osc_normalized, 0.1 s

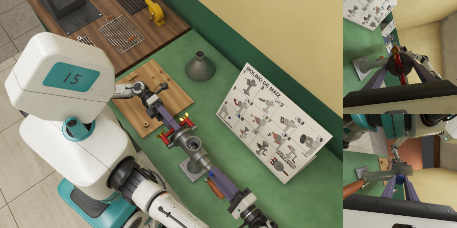R 268 -362 1000, 24 97 0, 27 -6 96, 30. L 320 -164 999, -25 -97 0, -8 2 100, 90. Base. Camera -42 -536 2096, 33 36 -88, 62 -78 -9

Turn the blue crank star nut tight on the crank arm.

[0.000, 0.000, 0.000, 0.000, 0.000, 0.000, 1.00, 0.000, 0.000, 0.000, 0.000, 0.000, 0.000, -0.24, 0.000, 0.000, 0.000]
